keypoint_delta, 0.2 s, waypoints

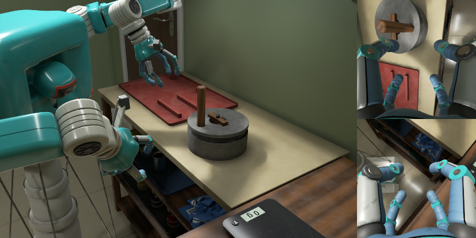R -101 381 586, 22 70 67, 52 50 -69, 53, tips 0 -33 123, 34 0 123, 0 33 123, -33 0 123. L -47 324 943, 47 88 -1, -24 12 -96, 70, tips 0 42 123, 41 0 123, 0 -41 123, -41 0 123. Base. Camera 1342, -1 44 90, 100 2 0

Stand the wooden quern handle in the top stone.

done
